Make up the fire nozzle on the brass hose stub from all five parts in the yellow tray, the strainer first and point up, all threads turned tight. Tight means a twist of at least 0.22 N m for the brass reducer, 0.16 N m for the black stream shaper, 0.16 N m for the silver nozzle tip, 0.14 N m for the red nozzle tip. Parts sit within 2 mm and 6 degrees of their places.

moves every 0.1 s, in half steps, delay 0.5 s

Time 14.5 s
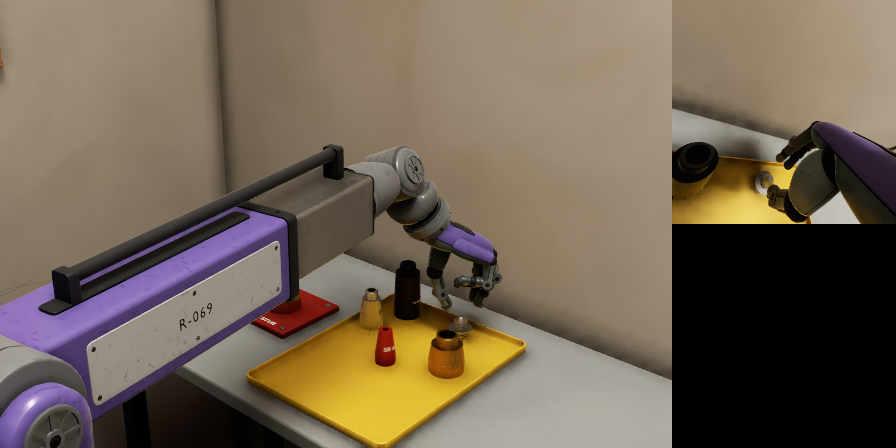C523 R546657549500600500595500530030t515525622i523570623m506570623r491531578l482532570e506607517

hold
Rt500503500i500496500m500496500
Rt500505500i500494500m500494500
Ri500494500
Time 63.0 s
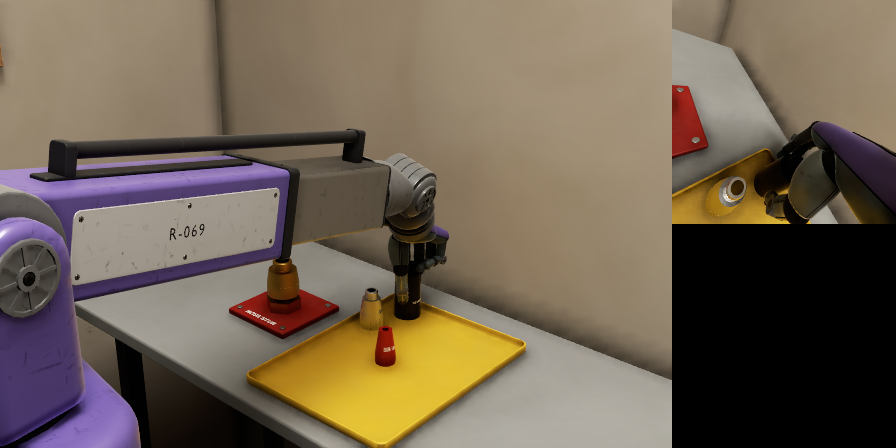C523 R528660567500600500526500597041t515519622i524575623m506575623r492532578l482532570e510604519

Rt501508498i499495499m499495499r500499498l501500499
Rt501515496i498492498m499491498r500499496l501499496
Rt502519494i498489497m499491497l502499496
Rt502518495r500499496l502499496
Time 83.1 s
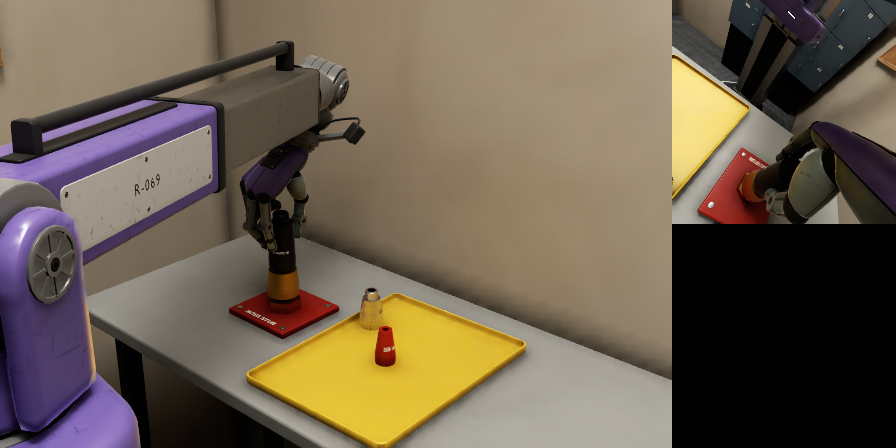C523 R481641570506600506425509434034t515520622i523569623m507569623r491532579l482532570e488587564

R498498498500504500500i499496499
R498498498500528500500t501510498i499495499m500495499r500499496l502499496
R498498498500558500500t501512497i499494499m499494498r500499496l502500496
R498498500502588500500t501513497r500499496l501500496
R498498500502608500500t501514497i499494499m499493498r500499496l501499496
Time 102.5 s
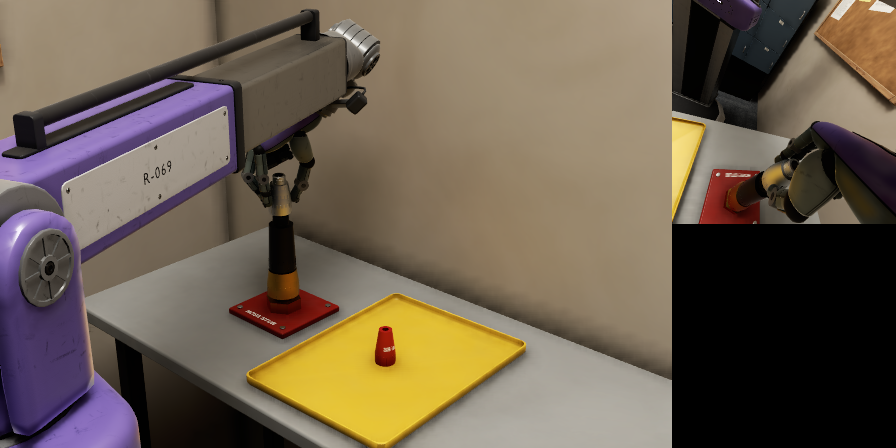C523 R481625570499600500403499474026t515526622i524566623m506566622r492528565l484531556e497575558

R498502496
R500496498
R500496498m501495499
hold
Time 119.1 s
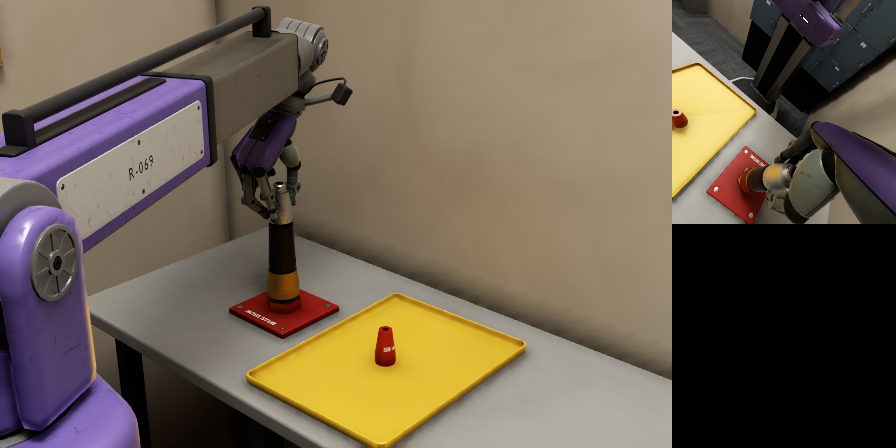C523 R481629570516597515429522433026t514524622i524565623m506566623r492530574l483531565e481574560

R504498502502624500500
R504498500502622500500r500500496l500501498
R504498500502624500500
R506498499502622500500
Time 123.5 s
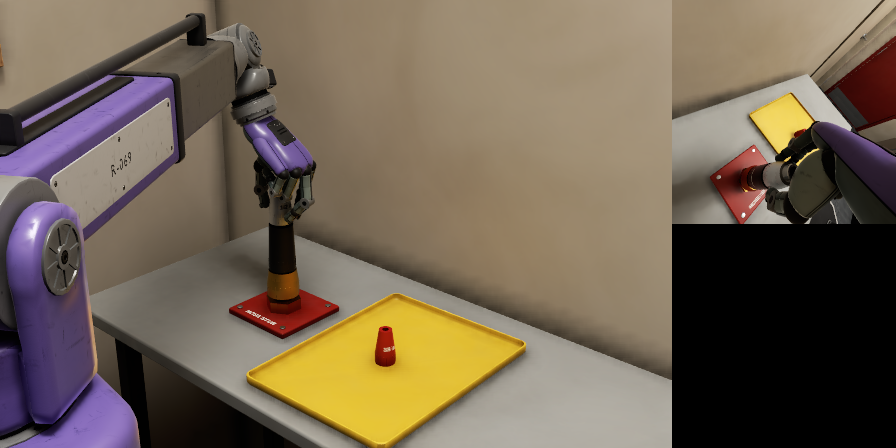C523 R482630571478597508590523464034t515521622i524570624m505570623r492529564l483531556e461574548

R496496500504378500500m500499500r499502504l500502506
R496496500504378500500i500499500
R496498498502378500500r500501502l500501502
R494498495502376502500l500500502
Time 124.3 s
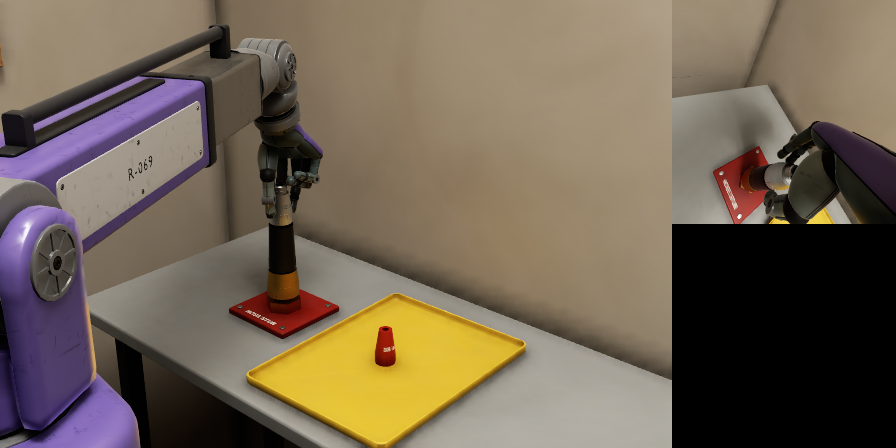C523 R481629571495597478522523595044t515518622i524577623m506577623r491531577l482532569e473574531

R499496492500378502500
R499496492498376502500
R501496492498376500500
R503498492498378500500
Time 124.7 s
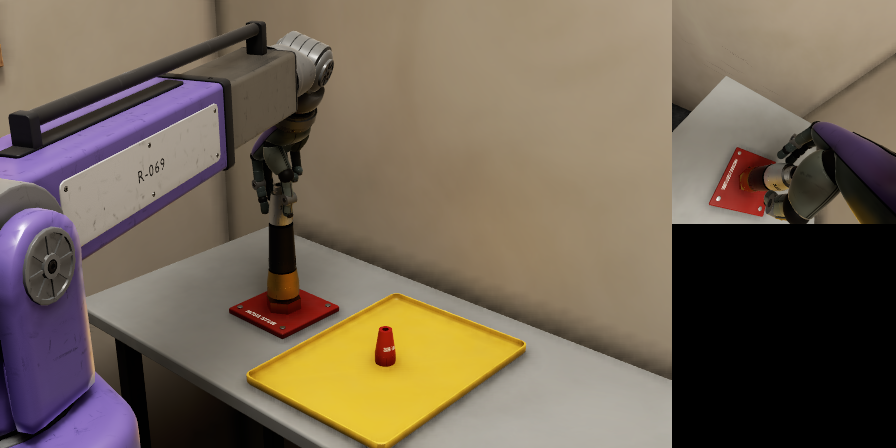C523 R481630571515597482443523579044t515518622i524577623m506577623r492531578l482532570e483574537

R503498492498382500500
R503498492496396500500
R503498494496418500500
R502496496498452500500
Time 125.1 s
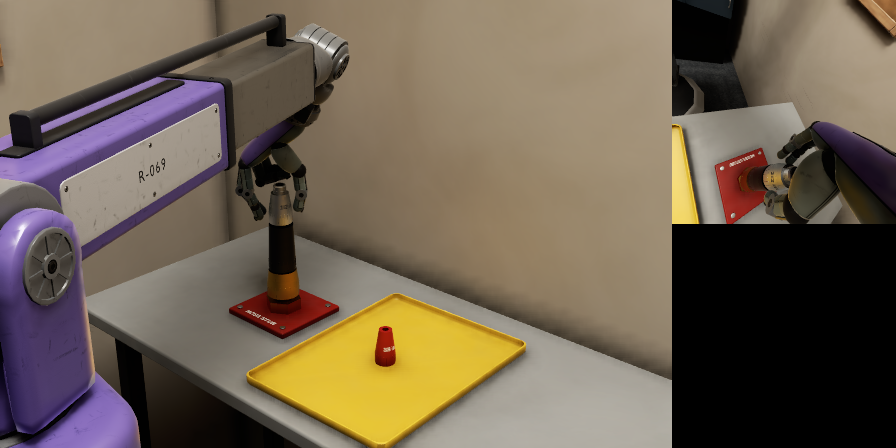C523 R481630571523597500403523508044t515518622i524577623m506577623r492531578l482532570e487574549

R500496498498482500500
hold
hold
Rt500501500i500497500m500498500
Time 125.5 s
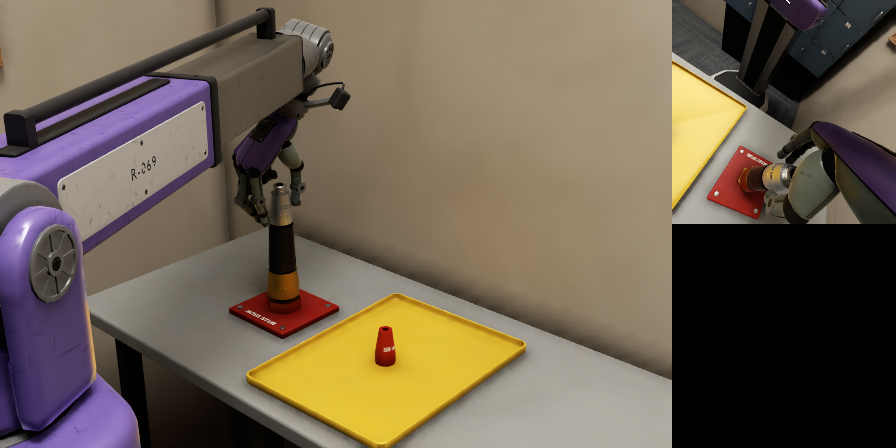C523 R481630570517597516427523435044t515518622i524577623m506577623r492531578l482532570e482574559

R500498496t500505500i500494500m500495500
Ri500493500
Ri500493500m500495500
Rt500504500i500493500m500495500
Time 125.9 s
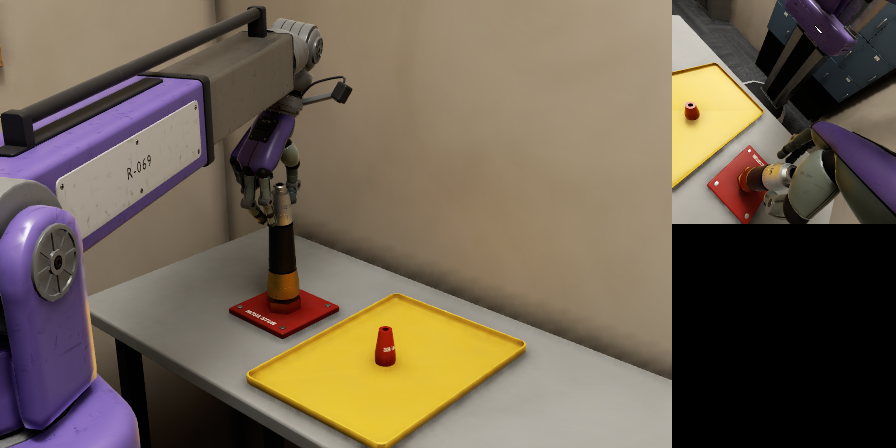C523 R481629570513597519443523421044t515518622i524577623m506577623r492531578l482532570e480574561

Rt500499500i500493500m500495500
Ri500493499m500495500
Ri500498499m500495500
Rm500495500
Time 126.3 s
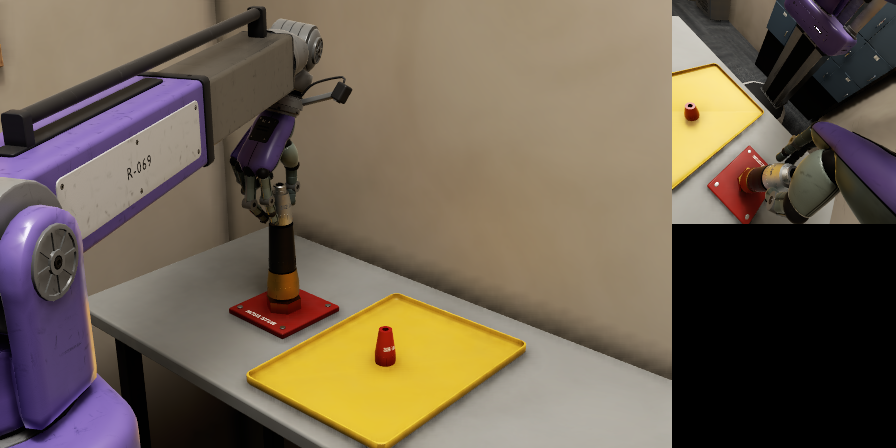C523 R481629570513597518443522421035t515522622i524571623m506573623r492531578l482532570e480574561

Rt500503500i499498500m500499500
Rt501514497i499492499m500495498r500500498l501500499
Rt502524493i498486497m499490495r500499496l501499496
R500498498500504500500t502522493l502499496
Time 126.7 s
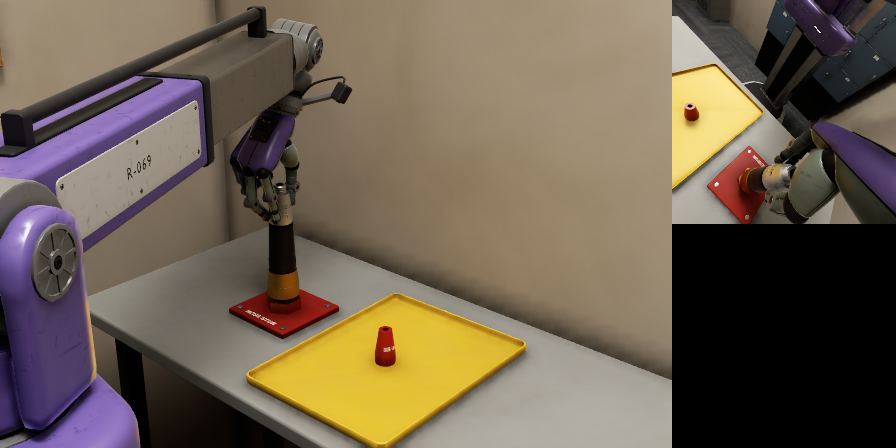C523 R481629570513597518443522421030t515521622i524566623m506567623r492531578l482532570e480574561

R498498500500528500500i498486497m500489496r500499496l502499496
R498498500502558500500i498487497r500499496l502500496
R496498502502590500500r500499496l501499496
R498498502502610500500t503522493m499488496r500499496l501499496
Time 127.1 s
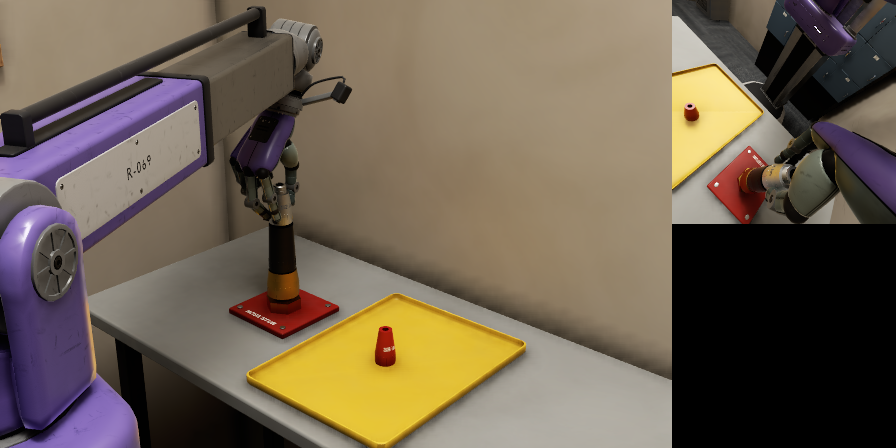C523 R481629570513597518443522421027t515523622i524565623m506566623r492531578l482532570e480574561

R500498504500620500500t504526491i497486496m499487495r500499496l500499496
R500498504502622500500t505528490i497485496m499486495r500499496
R502498504502622500500t505530489i497484495m499486494r500499496
R502498502502622500500i497483495r500499496l501501498
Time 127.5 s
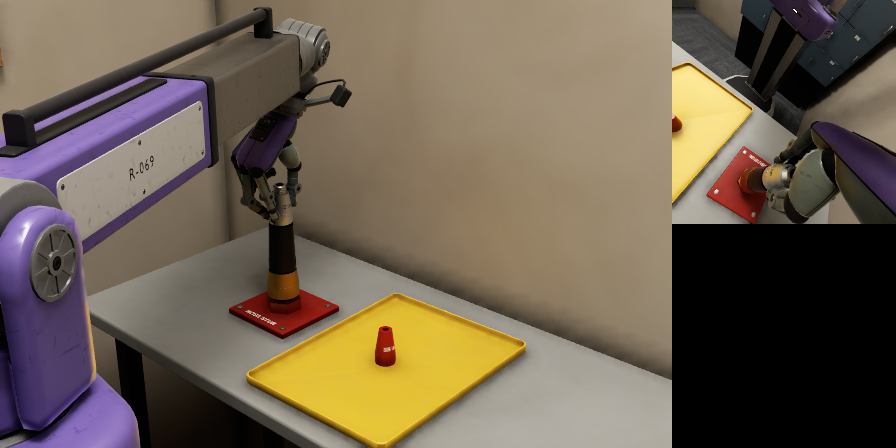C523 R481629570518597514424523439026t514524622i524564623m507565623r492530573l484531564e482574560

R504498502502624500500t505529489r500500496
R504498500502622500500
R506498499502622500500
R506498499502622498500r500500497
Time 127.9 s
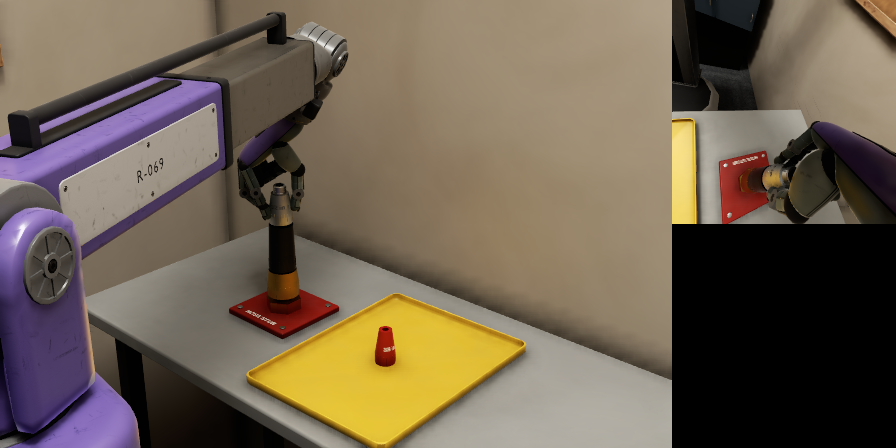C523 R480630571523597498403523504026t514524622i524564623m506565623r492529569l483530560e487574550

R504498496500624498500
R505498494500624498500
R505498494500622498500
R505498492500622498500
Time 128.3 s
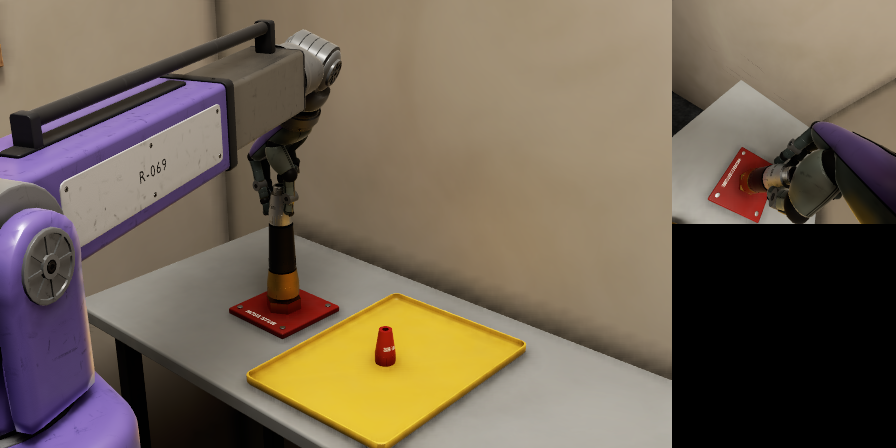C523 R481630572511597481447522582025t514524622i524564623m505565623r492528566l484531557e485574538

R503498490498622498500
R501498490498624500500
R501498490498624500500
R499498490498618500500
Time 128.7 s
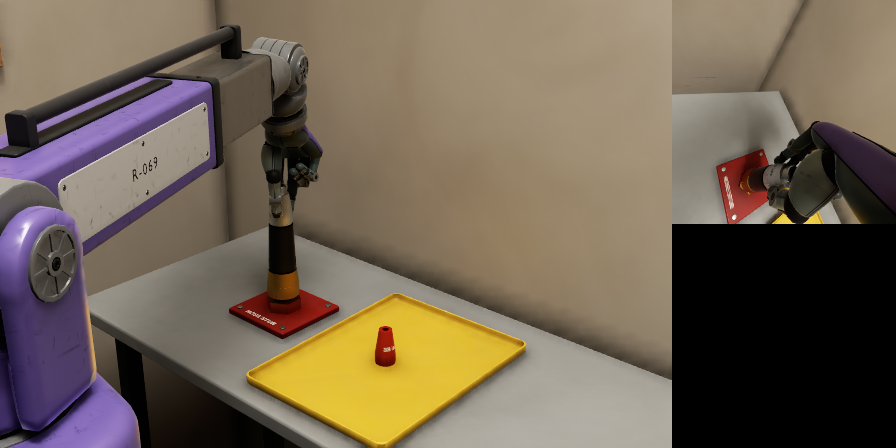C523 R482630572493597479527523594025t514525622i524565623m505565623r492528565l484531557e475574531

R499498492498596500500
R497498494498570500500
R497498494496556500500
R497498492498554502500
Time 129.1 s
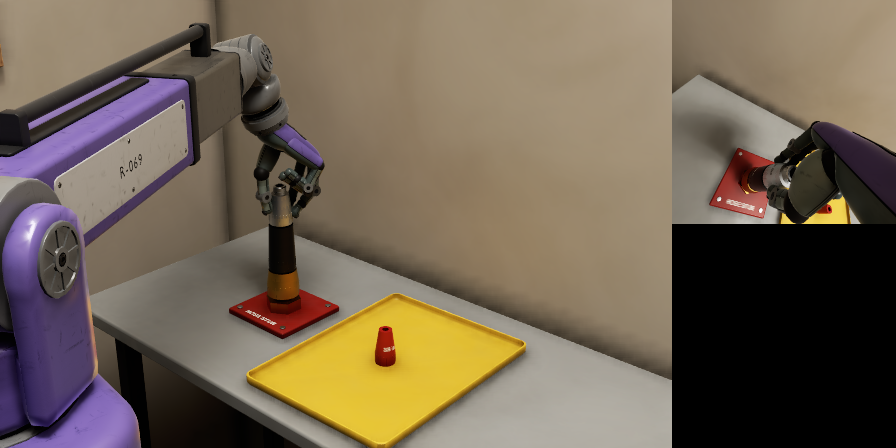C523 R482630571478597492588523542025t515525622i524565623m505565623r492528565l484531557e465574535

R497498492498554502500t507527490i497481495m500484494
R495498491498552502500
R495498493498542502500t510527490
R495498493498530502500
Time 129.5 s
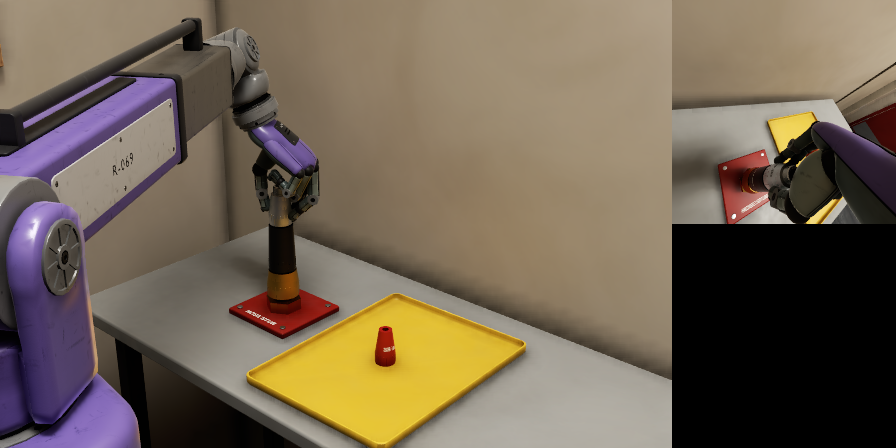C523 R482630571478597506596523483025t512525622i524565623m505566623r492528565l484531557e461574544

R495498493498522502500t512528489m500483493
R498498498500498500500t514528489
hold
Rt516529489m498483493
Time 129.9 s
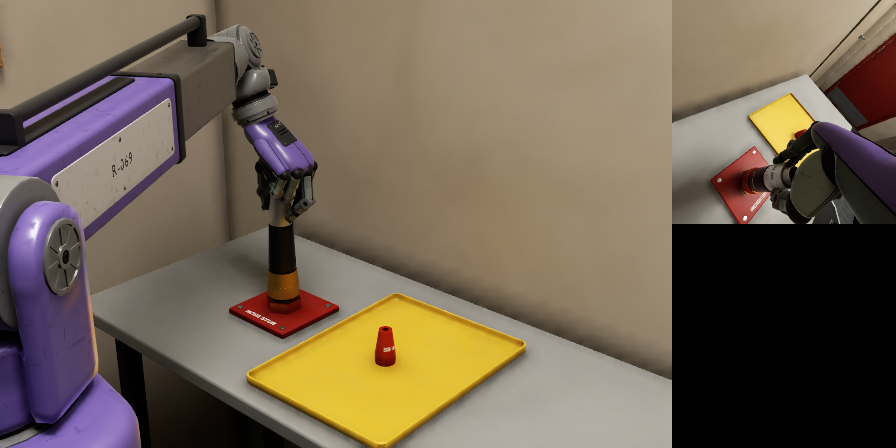C523 R483630571481597512584523451025t510525621i526563623m506566623r492528565l484531557e461574550

hold
hold
Rt514524492i496486496m499487495
R494496497500500500500t506509498i498495499m500495498r500500499l500501500
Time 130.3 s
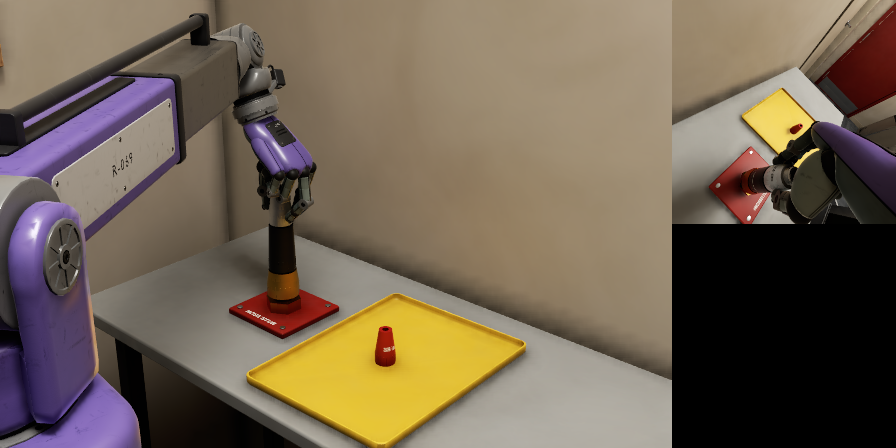C523 R483630571482598513581522446024t509525621i526562623m508566623r492528565l484531557e462574552

R492496497502498500500t500499500i500501500m501500500r500500501l501500500
R492492497m500501500r500500501l500500501
R492468497496500498500t500498500r499500500l500499500
R492440497493500493500i499499500m499499499r500500499
R499408494493490491500t500497500i499500500m500501499
R510400485493476489500t501495500i499506500m500505499r500500503l500500502
R536444457493464489500t503497500i498510500m500505500l500500505
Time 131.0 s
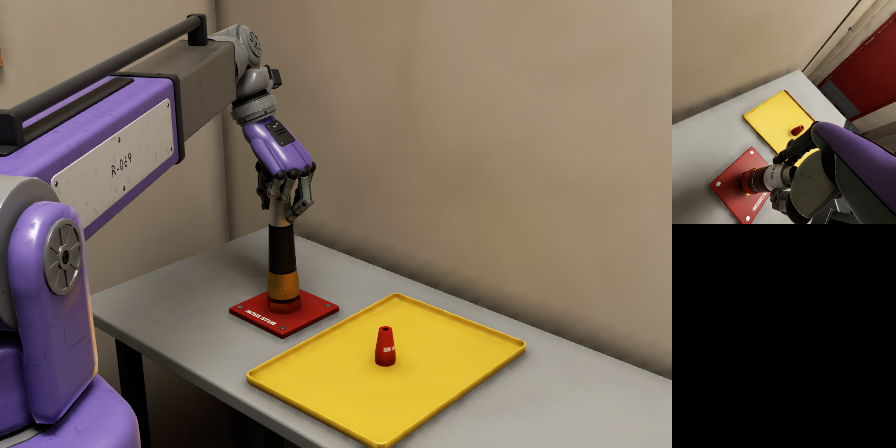C523 R482630571483598513582522447026t510524622i526563623m507567623r492528565l484531557e461574551

R563500430493456489500t504500500i498508499m499503500r499502509l499501510
R577544415495454487500t504502500i499503499l499501508
R577558415497452488500l500501505
R572566419497452486500t502502500i500499500r500501503l500501502
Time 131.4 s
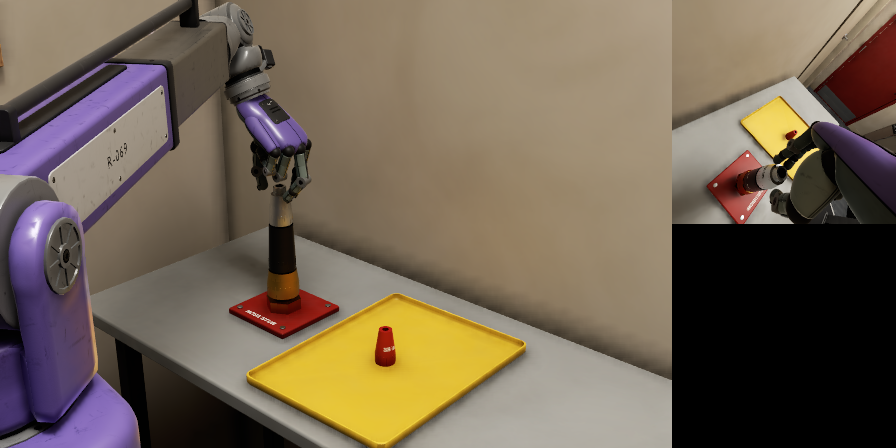C523 R482619571486598510584517448029t510522621i526565623m507569623r492528565l483530556e459566552

R570570419497450486500r500501503l500501502
R568576420499452490500l500501502
R566582424500456496500l500501504
R559588435502466498500
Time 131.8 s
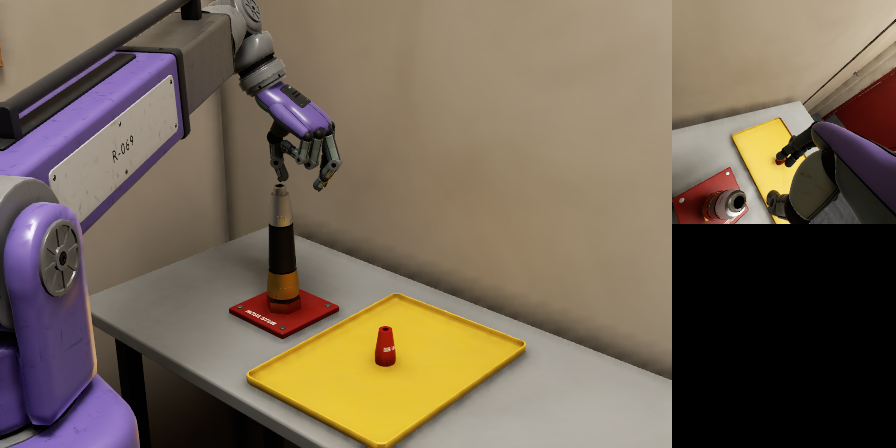C523 R492616559491600503596509473038t513520622i524574623m507573623r492530573l482531565e463565537

R548590446502474498500
R532580465
R516562479500494500500
R505536490
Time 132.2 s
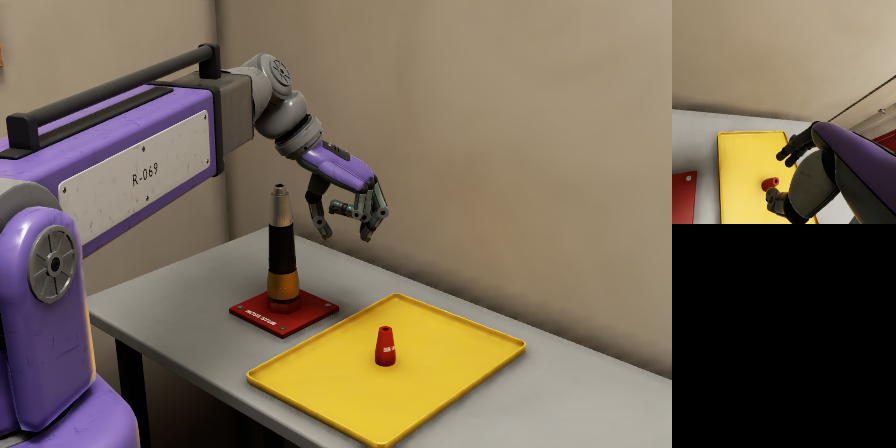C523 R507630544499600500600501506036t515522622i524573623m506573623r492531577l482532567e471579515

hold
hold
hold
hold
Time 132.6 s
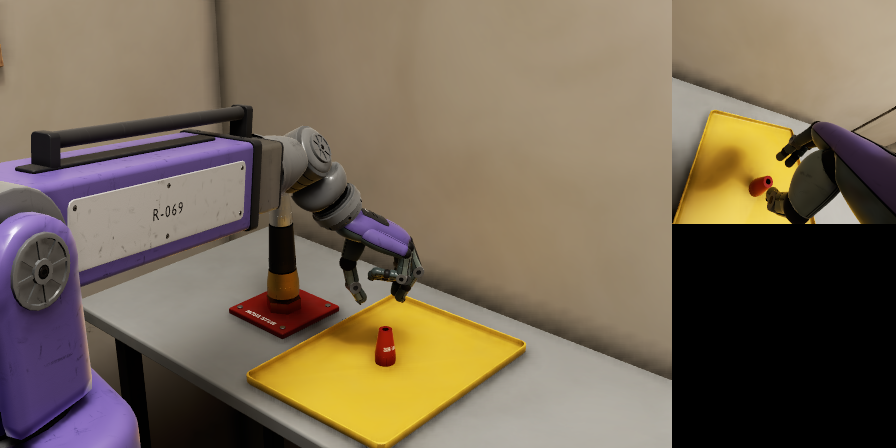C523 R517648534499600500597501524036t515522622i524573623m506573623r492531578l482532570e480593501

hold
R502500496
hold
R502498498
hold
